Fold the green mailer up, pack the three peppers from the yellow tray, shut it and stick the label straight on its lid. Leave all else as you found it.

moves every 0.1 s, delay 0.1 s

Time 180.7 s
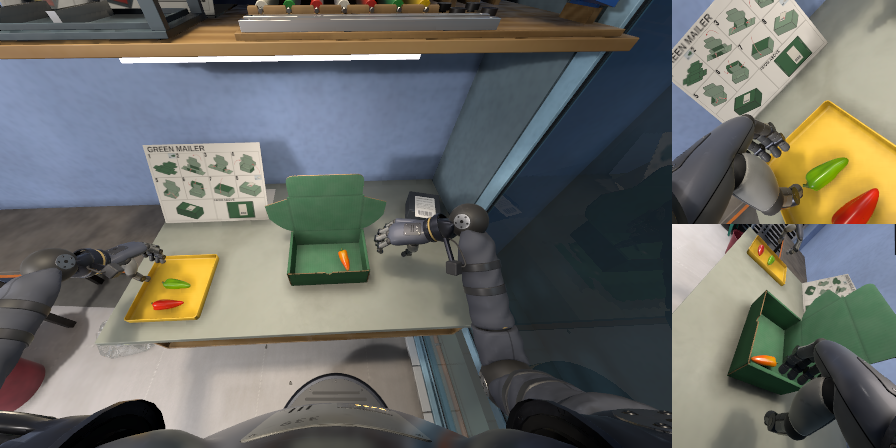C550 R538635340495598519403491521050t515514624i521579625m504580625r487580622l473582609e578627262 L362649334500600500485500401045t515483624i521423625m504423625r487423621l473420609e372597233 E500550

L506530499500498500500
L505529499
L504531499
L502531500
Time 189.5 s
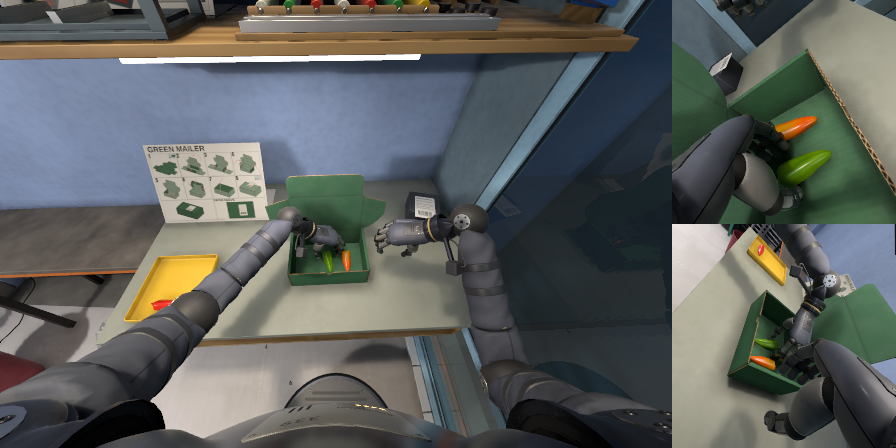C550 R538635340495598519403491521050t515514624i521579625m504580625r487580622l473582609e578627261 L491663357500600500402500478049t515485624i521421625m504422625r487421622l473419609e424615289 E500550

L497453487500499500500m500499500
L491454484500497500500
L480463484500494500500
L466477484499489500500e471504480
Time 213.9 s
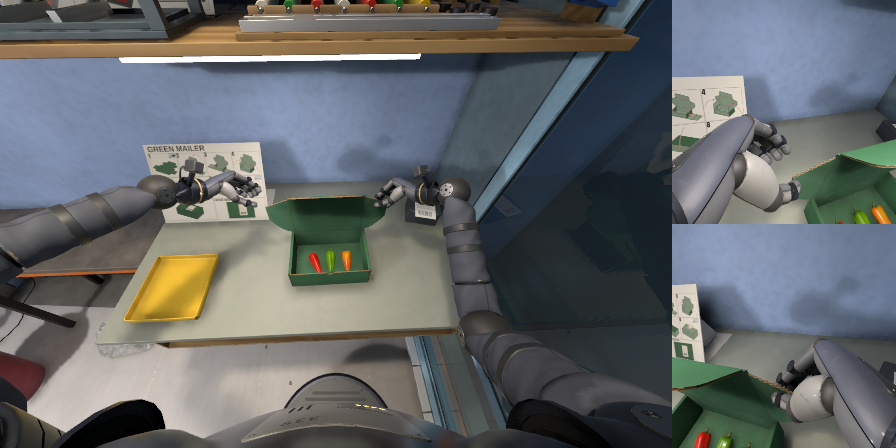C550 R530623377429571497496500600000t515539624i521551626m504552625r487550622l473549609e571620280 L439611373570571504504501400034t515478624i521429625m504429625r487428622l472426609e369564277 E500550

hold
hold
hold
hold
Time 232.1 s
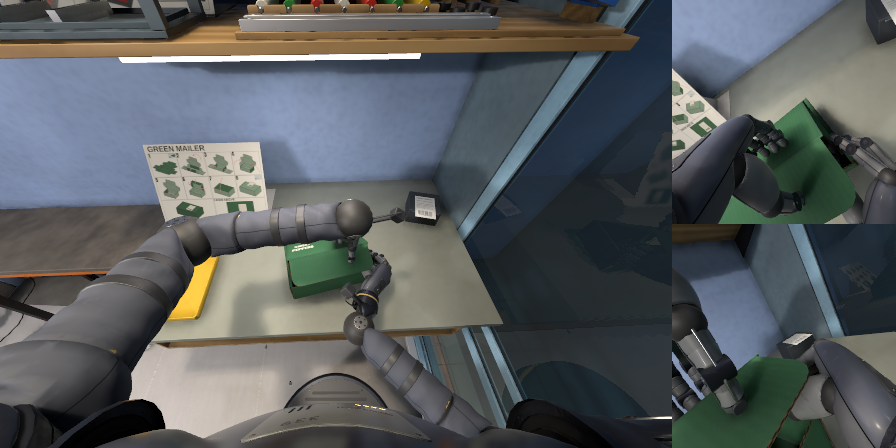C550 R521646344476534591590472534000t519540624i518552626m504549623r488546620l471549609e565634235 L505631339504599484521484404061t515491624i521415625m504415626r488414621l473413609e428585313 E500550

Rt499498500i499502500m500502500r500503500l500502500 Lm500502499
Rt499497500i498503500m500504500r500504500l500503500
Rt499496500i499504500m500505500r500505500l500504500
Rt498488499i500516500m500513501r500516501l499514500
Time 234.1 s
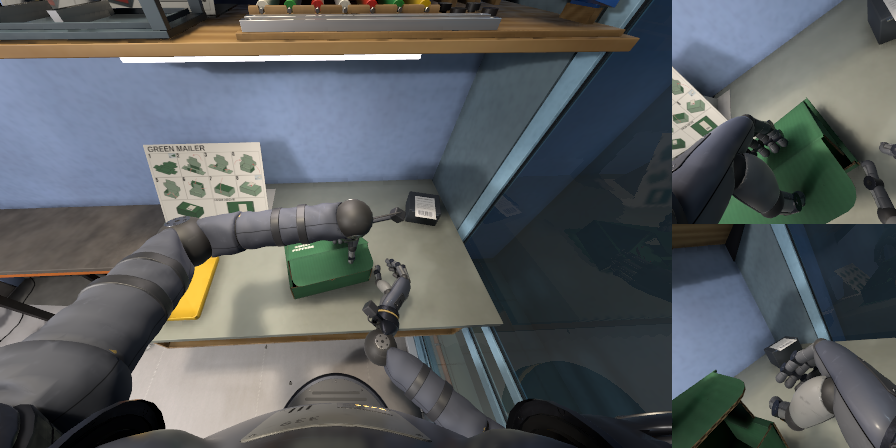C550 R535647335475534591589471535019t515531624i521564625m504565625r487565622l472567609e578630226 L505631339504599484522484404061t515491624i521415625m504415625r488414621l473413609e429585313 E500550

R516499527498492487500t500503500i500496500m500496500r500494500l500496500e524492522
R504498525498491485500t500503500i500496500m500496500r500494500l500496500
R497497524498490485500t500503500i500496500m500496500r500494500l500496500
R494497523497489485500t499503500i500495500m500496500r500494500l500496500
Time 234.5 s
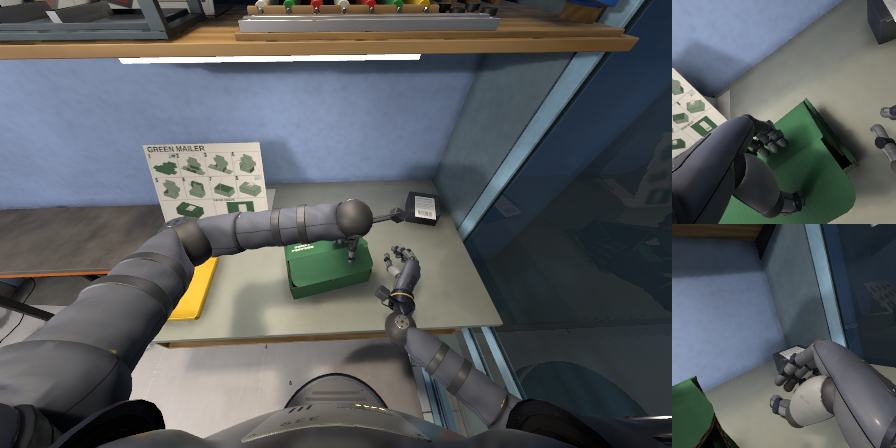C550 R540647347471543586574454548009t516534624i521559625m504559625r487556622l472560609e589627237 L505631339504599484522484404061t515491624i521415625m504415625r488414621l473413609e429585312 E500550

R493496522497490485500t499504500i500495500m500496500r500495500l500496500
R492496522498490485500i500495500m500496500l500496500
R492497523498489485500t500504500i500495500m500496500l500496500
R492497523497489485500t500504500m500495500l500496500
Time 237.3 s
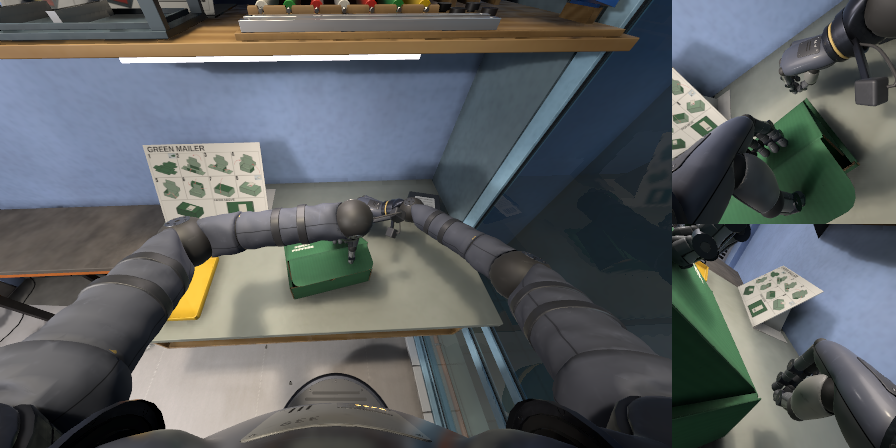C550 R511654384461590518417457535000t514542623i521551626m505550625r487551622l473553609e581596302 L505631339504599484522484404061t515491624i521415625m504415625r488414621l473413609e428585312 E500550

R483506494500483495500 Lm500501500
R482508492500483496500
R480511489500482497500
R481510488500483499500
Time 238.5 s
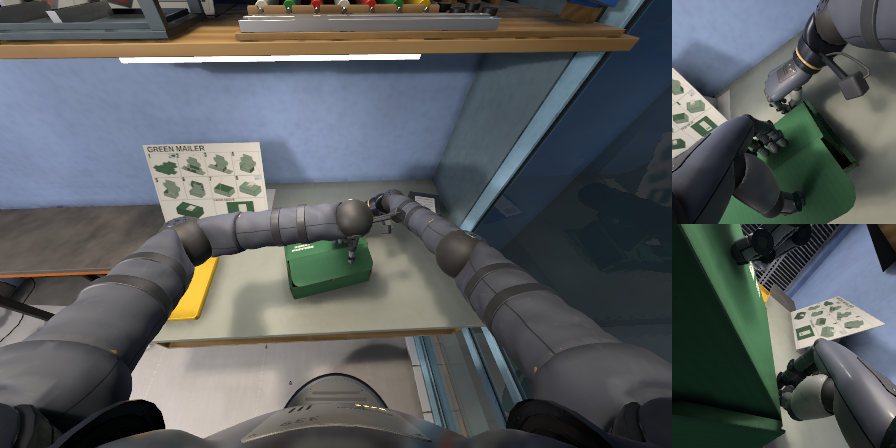C550 R500659378462593505407462503000t514542623i521551626m505550625r487551622l473553609e558592309 L505631339504599484522484404061t515491624i521415625m504415625r488414621l473413609e429585312 E500550

R503503491
Lt501503500i500498500m500497500r500497500l500497500
L500499501505499501500
L500498502510498502500i500498500r500498500
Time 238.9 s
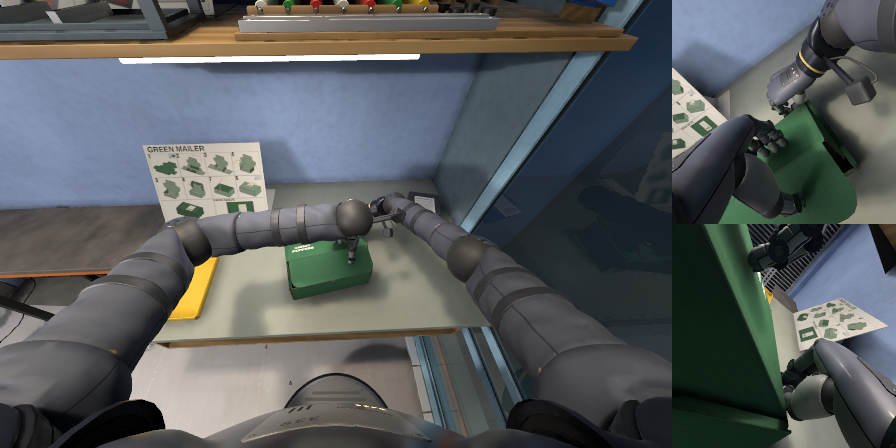C550 R501660376463593505407462502000t514542623i521551626m505550625r487551622l473553609e563594308 L505631339504599485522484404064t515493624i521414625m504414625r487413622l473411609e428585313 E500550

L502498501513498503500t501501500
L502498501513498504500
L502500500511499503500t501498500
L501502500509500502500t501498500r500501500l500501500
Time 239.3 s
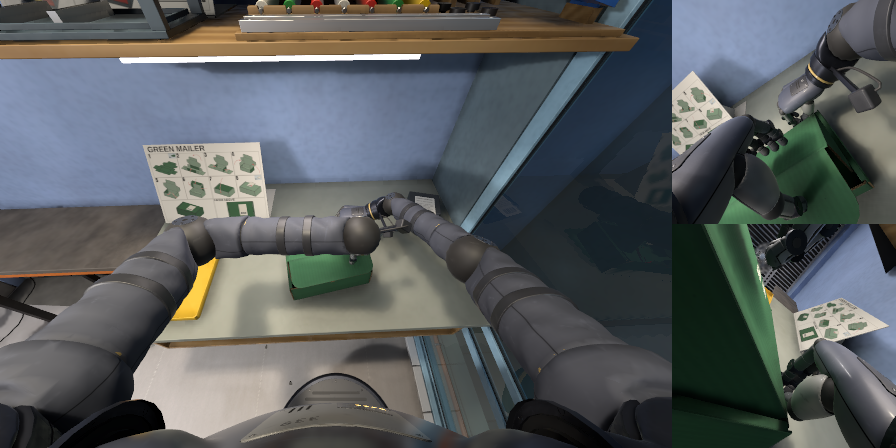C550 R501660375463593504407462502000t514542623i521551626m505550625r487551622l473553609e563594308 L506630340499600504525505403069t514496624i521413625m504412625r487412621l473410609e431585313 E500550

L500504500508500502500t501493500i500503500m500502500
L500504500508500502500t501487500i500506500m500503500l500501500
L500504500508499502500t502479499i500510499m500505499r500501500
Rt502503500 L500503500508499502500i500508499m500506499r500502500l499501500
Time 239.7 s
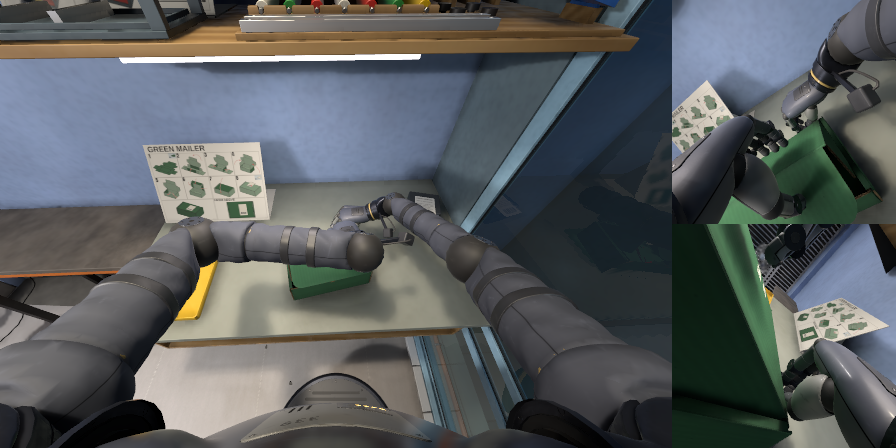C550 R501660375463593504407462502000t514542623i521551626m505550625r487551622l473553609e563594308 L506632340496599516525516404057t514489624i521419625m504416625r488413621l473411609e433586313 E500550

L500503501508500502500t501503500i500496500m500499500
L499503502508500502500i500494501m500498501l500501500
L499503502508500502500t501509501r500501500l500501500e504498501
L499503501507500502500m500501500r500502500l500502500
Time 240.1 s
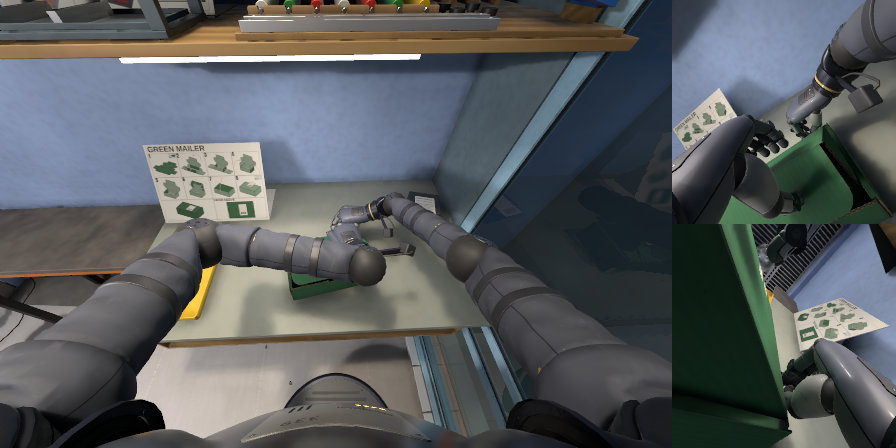C550 R501660375463593504407462502000t514542624i521551626m505550625r487551622l473553609e563594308 L505632341494596526524527407060t514491624i521416625m504416625r488414622l473412609e434587313 E500550

L500502502507500502500t502500501i500501500m500501500
L500503502507500502500t501500500i500499500r500503500l500503500
L499503502507500502500t501491500i500503500m500502500r500505500l500505500
L498503503508500502500t502490500
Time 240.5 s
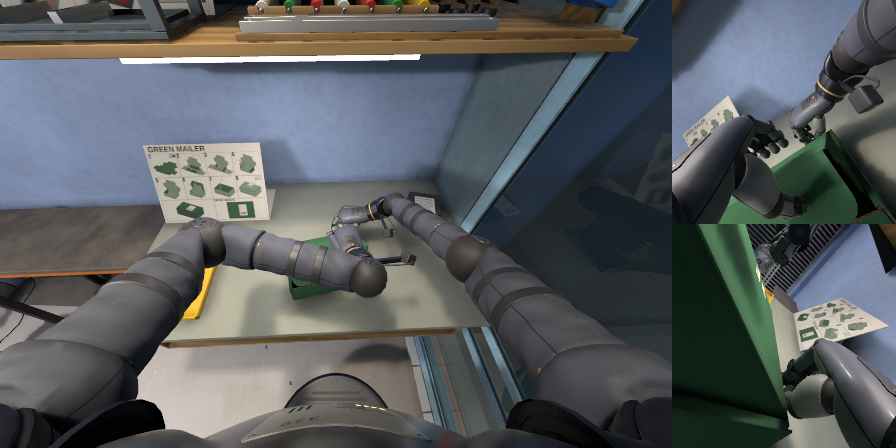C550 R501660375462593504407462502000t514542624i521551626m505550625r487551622l473553609e563594308 L506633341491593537523538410064t514496624i521416626m504417625r488418622l473417609e436587313 E500550

L498503503508499502500
L499503503508499503500t501491500
L499504504509499503500
L499504504509500502500
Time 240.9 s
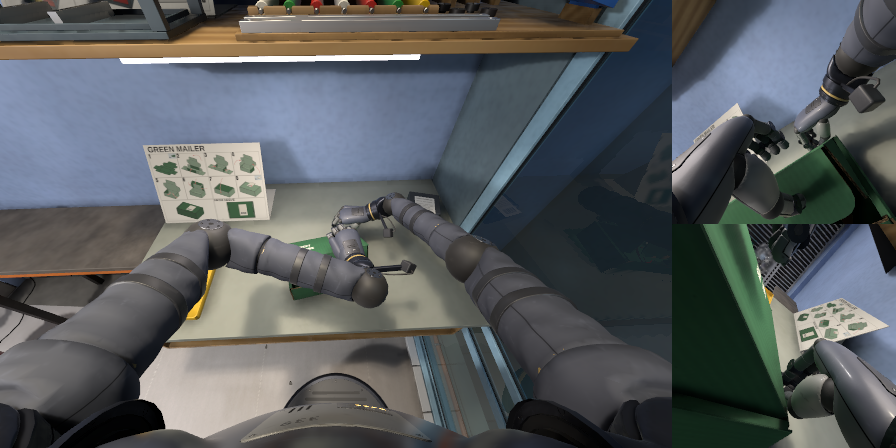C550 R501660376462593504407462502000t514542624i521551626m505550625r487551622l473553609e563594308 L505633342488587547522549415059t514492624i521419626m504418625r488421622l473419609e439588313 E500550

hold
hold
hold
L497508505497501500500
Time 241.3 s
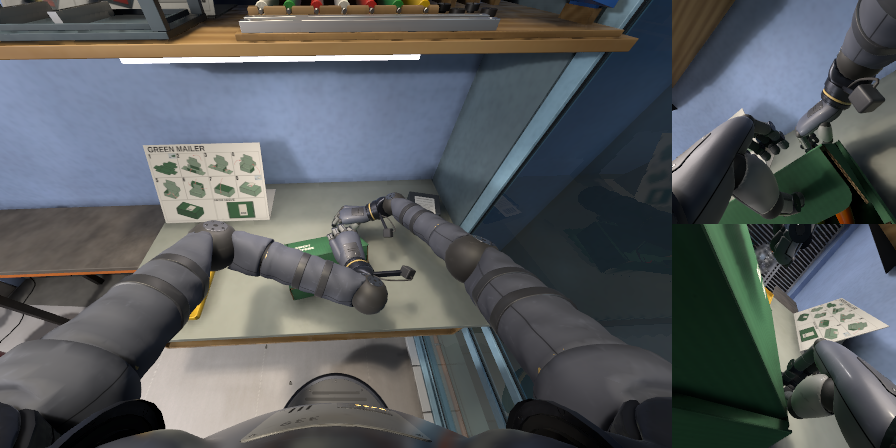C550 R501660375462593504407462502000t514542624i521551626m505550625r487551622l473553609e563594308 L505634343488585551521552417057t513491624i521419626m504418625r488421622l473419609e439588312 E500550

L496514507493501499500t502496501r500499500l500498500e491500500
L496516506490501498500t502498500i500499500m500499500r500497500l500497500e490500500
L498515503488500497500t501498500l500497500e491501499
L499513500490500497500l500498500
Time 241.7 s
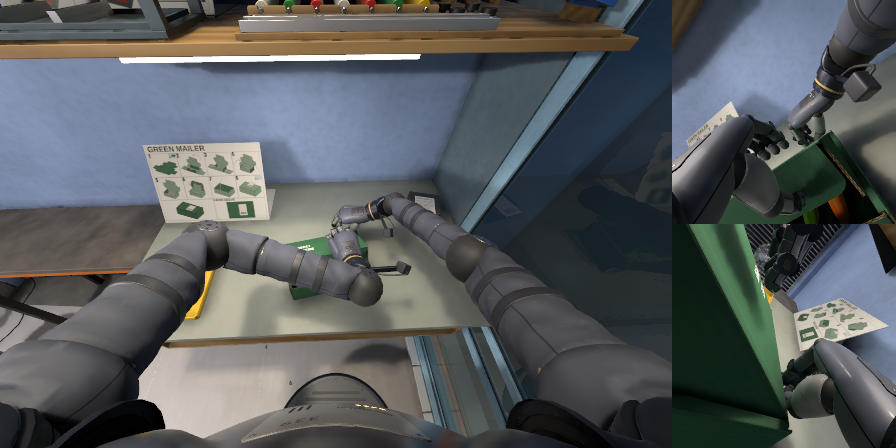C550 R501660375462593504407462502000t514542624i521551626m505550625r487551622l473553609e563594308 L505638344490591541521542412058t515491624i521419626m504418625r488419622l473417609e437588312 E500550

L499511498494500498500t500497500r500499500
L499510497498500500500t500496500
L500509497
L500509498501500501500t500495500m500501500
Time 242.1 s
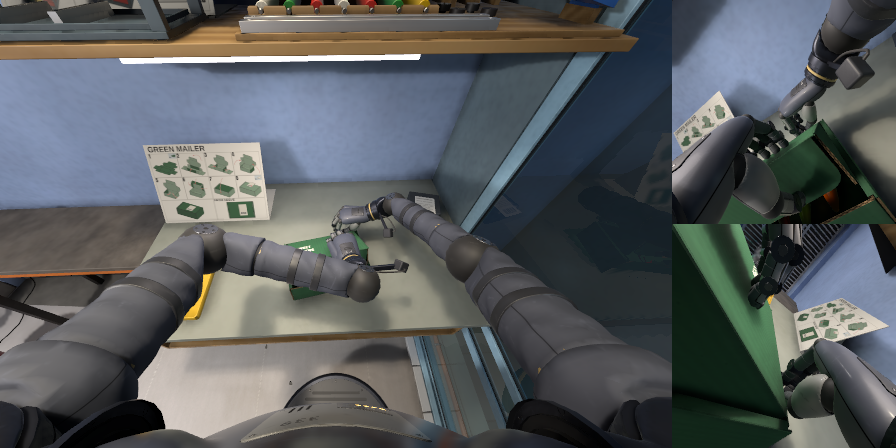C550 R501660375462593504407462502000t514542624i521551626m505550625r487551622l473553609e563594308 L505642343492594535521535409059t515491624i521417626m504417625r488418622l473415609e435589311 E500550

L500509497t500497500i500501500m500501500r500502500l500502500
L500508496497500500500t500499500r500501500l500501500
L500508494494500499500t500501500i500499500m500499500r500499500l500498500
L501507492492500498500r500498500
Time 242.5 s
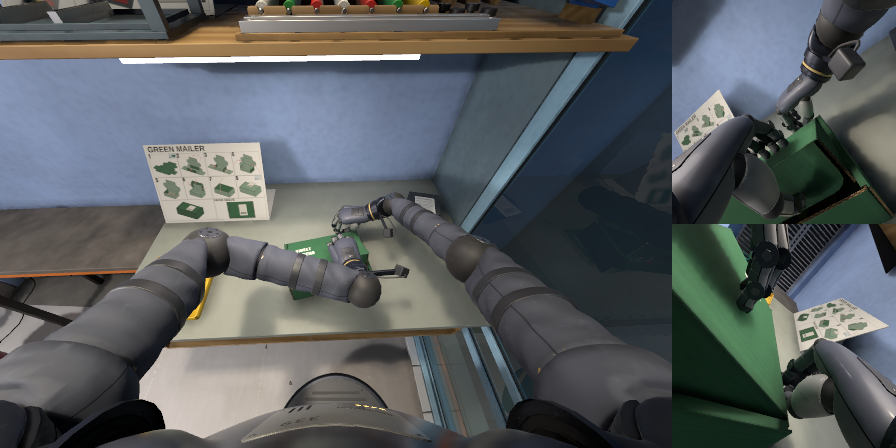C550 R501660375462593504407462502000t514542624i521551626m505550625r487551622l473553609e563594308 L505645341492594534521535409063t515494624i521416625m504415625r488418622l473416609e436591311 E500550

L502507490489500497500t500499500i500499500m500499500r500497500l500497500
L501508491486500497500t500499500m500501500
L501509493485500497500m500502500e494501499
Ri499496499 L501510495487500497500m500503500e495500500
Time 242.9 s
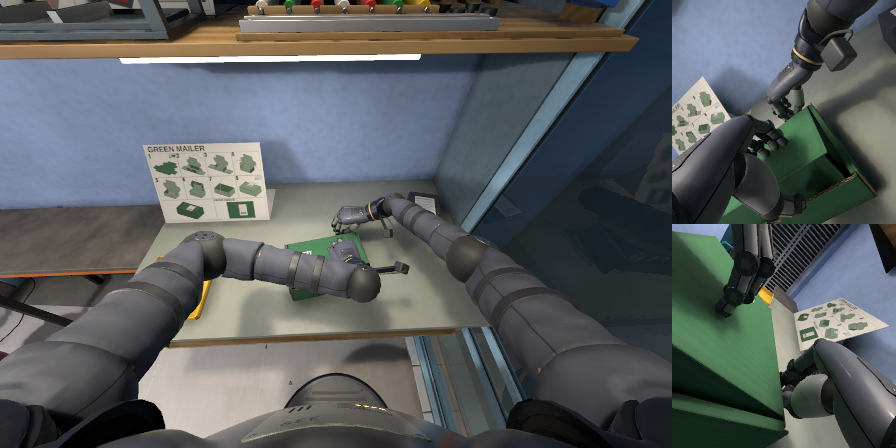C550 R501660375462593504407462502000t515542624i521552626m505550625r487551622l473553609e563595308 L506648337496598517522517404067t515494624i521413625m504411625r488415622l473413609e434592310 E500550

L500510497489500497500m500504500
L500510499491500498500m500504500
Rt501503499i500497499 L500509499494500499500
L500507499497500499500
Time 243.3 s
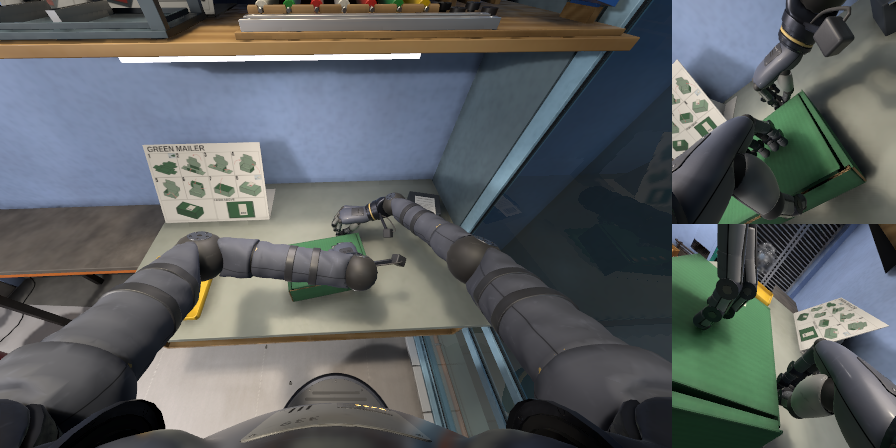C550 R501660375462593505407462502000t515542624i521551626m505550625r487551622l473553609e564594308 L506651335499600505523505403065t515494624i521414625m504413625r488415622l473413609e432593309 E500550

L500506499
Lm500503501
hold
hold
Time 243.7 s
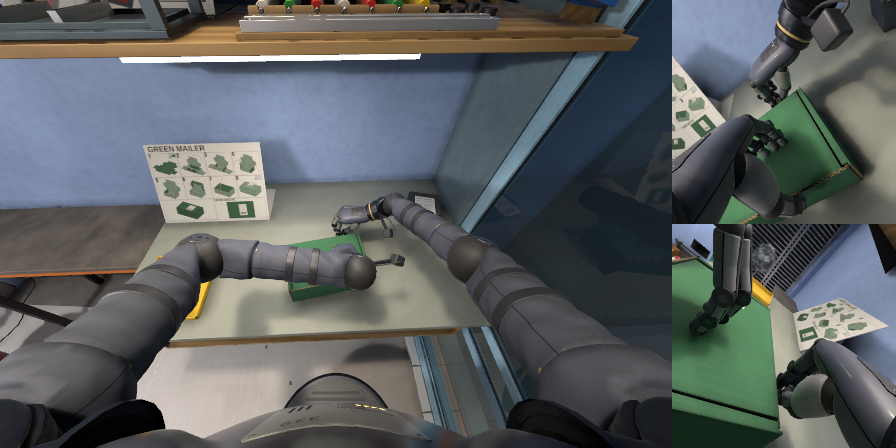C550 R501660375462593505407462502000t515542624i521551626m505550625r487551622l473553609e564594308 L506652336499600505523505403065t515494624i521414625m504414625r488415622l473413609e432594309 E500550

R509489503501506503500 L496487501499503500500t500494500i500504500m500505500r500504500l500505500
R519478505502512507500t500498499i500502500m499503500r500504500l499504501 L492473503498508500500t500487500i500512500m500512500r500512500l500513500
R527479505502514511500t500490500i500510500m499511501r500508500l499508501 L488473506499512500500t500487500i500512500m500512500r500512500l500512500
R528486503503513513500t500486500i501514500m500510500r500512500l499513500 L485485506499516500500t500489500i500512500m500512500r500512500l500512500e470480503
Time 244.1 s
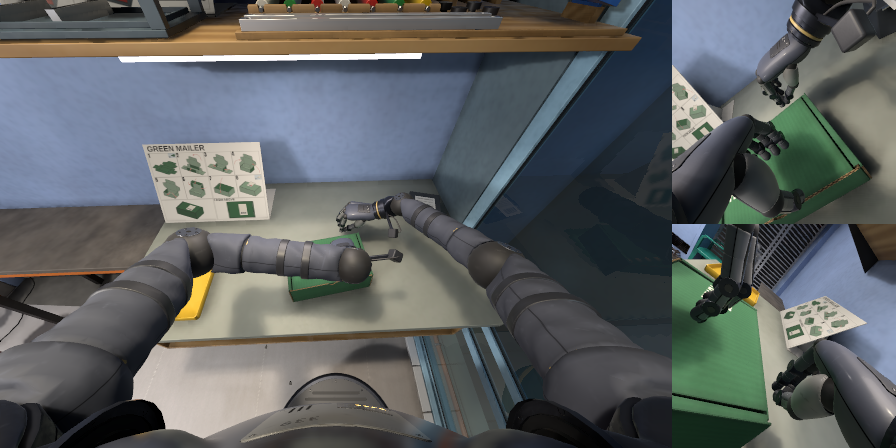C550 R506654377457590511411456511000t514541624i521553626m504552625r487553622l472555610e574595305 L504645336499600503515503401048t515486624i521422625m504422625r487423622l473422609e429591310 E500550

R528492504503512514500t500488501i500513500m500512500r500508499l501510499 L482492507499517500500t500490500i500505500m500505500r500505500l500505500e467481500
R527494505503512514500r500509500l501507499 L481494508500518500500t500492500i500505500m500505500r500505500l500504500e467483497
R527495505503512514500i499502499l501504500 L482495508500518500500t500497500i500504500e468484495
R528494504504512514500t501499500l500502500 L483496507499517500500t500501500i500501500m500501500e469484494
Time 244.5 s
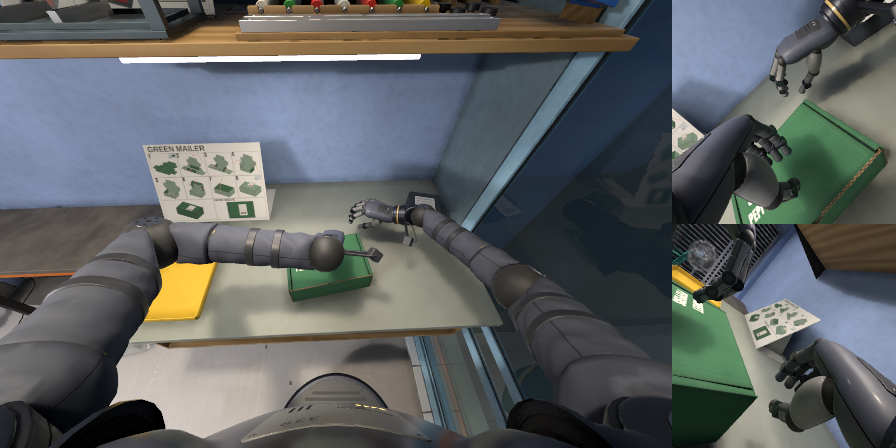C550 R517650379443579524425439524023t514528625i521567626m504565625r487565622l473567609e585601296 L497642339500600503489503401028t515474624i521431625m504431625r488432622l473430609e416583310 E500550

R529494504504513513500r500501500 L483495507499517500500t501492498i500505499m500503499
R528495503504513513500 L482495507499518500500t500498500i500502500m500501500
R527495502504514512500 L482495508500518500500t501493498i500505499m500502499
R526496500504515510500 L482496508499517500500t500503501i500499500m500499500
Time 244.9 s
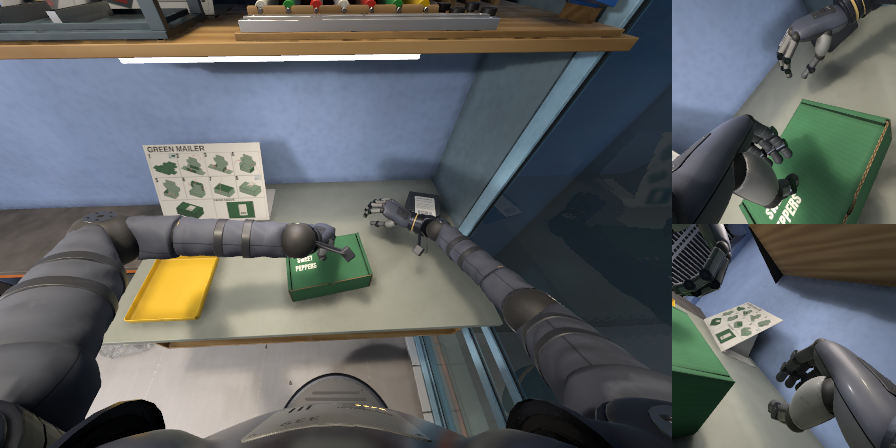C550 R530647382435563542446423534024t515527624i521566625m504566625r487567622l473569609e590610284 L488640343500600502461502408021t515470623i521435625m504434625r488433622l473431609e400575306 E500550

R526497497504516507500 L482496507499517500500
R526499495504517505500 L483495507500517500500m500500501
R524499493504518504500 L483495507500518500500e483479493
R522500492505518503500 L482495507499518500500
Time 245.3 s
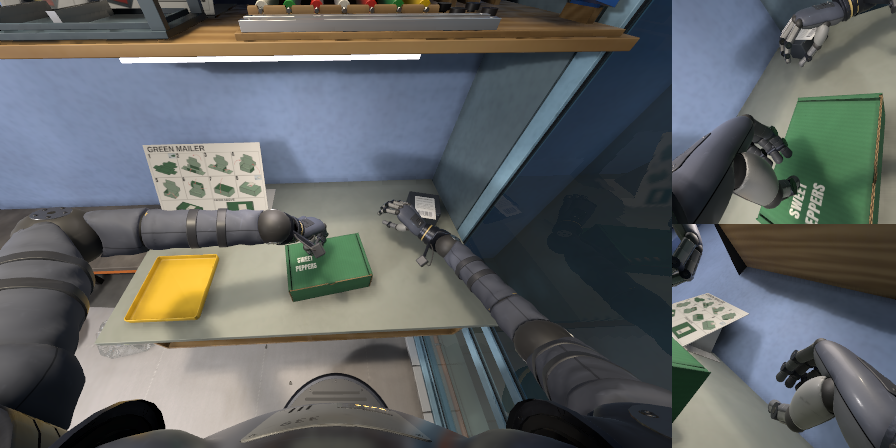C550 R540646381441556558461417540024t515527624i521566625m504566625r487567622l473569609e593615274 L482638346500600501441501419024t515473624i521434625m504433625r488433622l473431609e393570303 E500550

R521500492504518502500 L482495508499517500500
R520501492504518501500 L482496507499517500500
R520501492504518501500 L482496507500518500500
R520501491504518501500 L484496507500517500500
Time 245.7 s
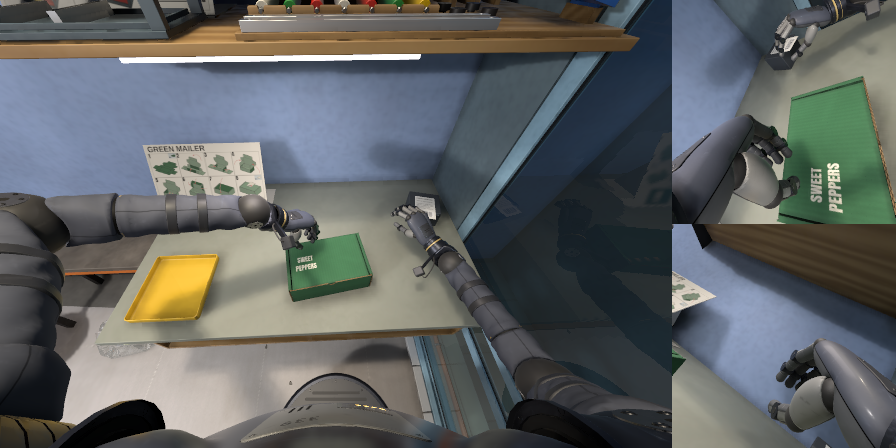C550 R552646378460550577476413544024t515527624i521566625m504566625r487567622l473569609e589624256 L473636349500600500420500440024t515473624i521434625m504434626r488433622l473431609e387558301 E500550

R521500491504519501500 L490497505500510500500e499489500
R521501492504519501500
R520501493504518501500
R520501493504518501500
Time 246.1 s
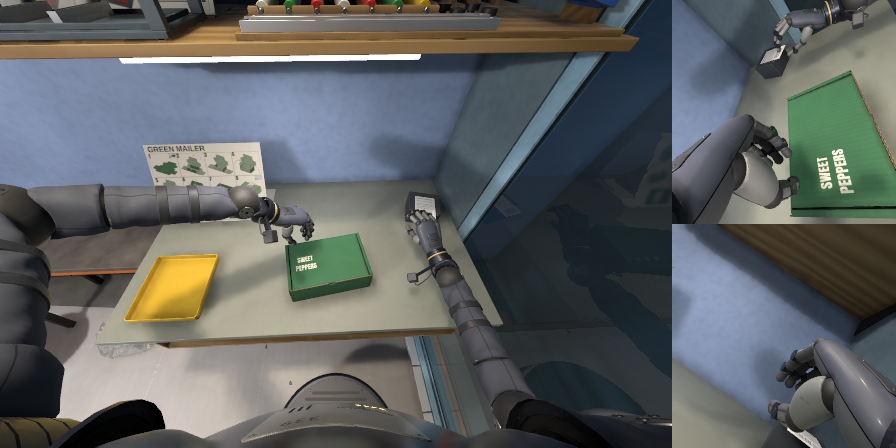C550 R560646375480546587488411544024t515527624i521566625m504566625r487567622l473569609e579630247 L471635351500600500415501447024t515473624i521434625m504434626r488433622l473431609e387556300 E500550

R521501493504518501500
R521501493503519501500
R521502496503519500500
R520505501504518500500
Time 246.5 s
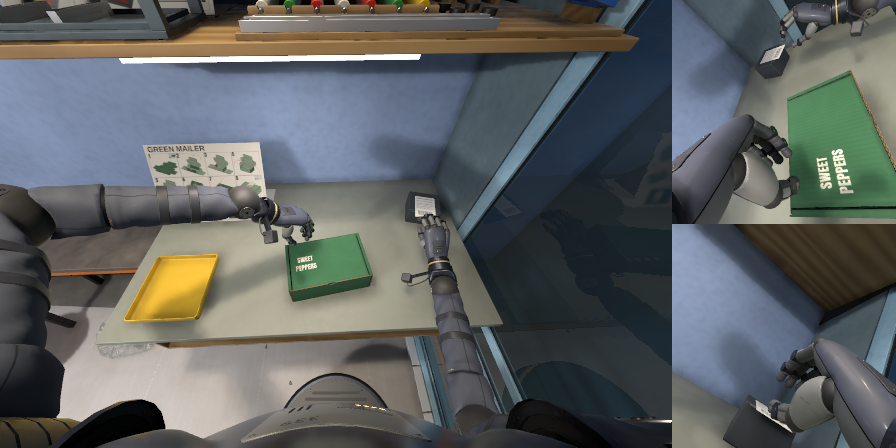C550 R570646372504541591501409541024t515527624i521566625m504566625r487567622l473569609e561634242 L471635351500600500415500447024t515473624i521434625m504434626r488433622l473431609e387556300 E500550

R519510515503514501500e477498525
R516515526502509501500e498496534
R511510521501505500500e505497525
R505504508e502498509
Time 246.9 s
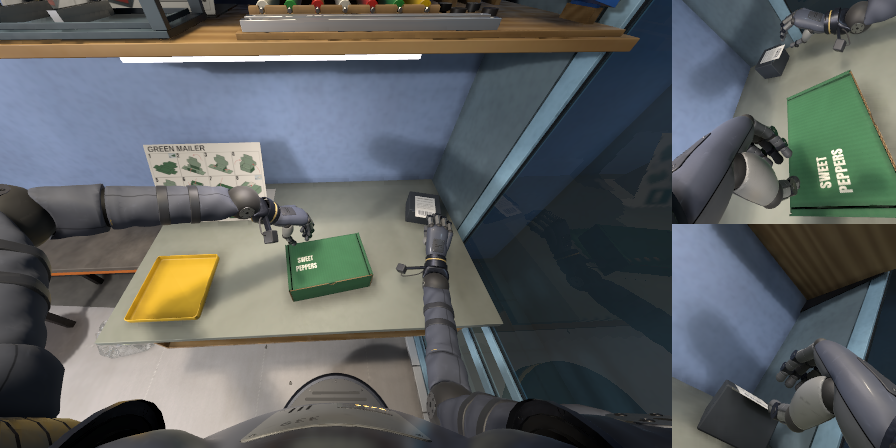C550 R579651379520537591508407536024t515527624i521566625m504566625r487567622l473569609e552633253 L471635350500600500415500447024t515473624i521434625m504434626r488433622l473431609e387556300 E500550

hold
hold
hold
hold
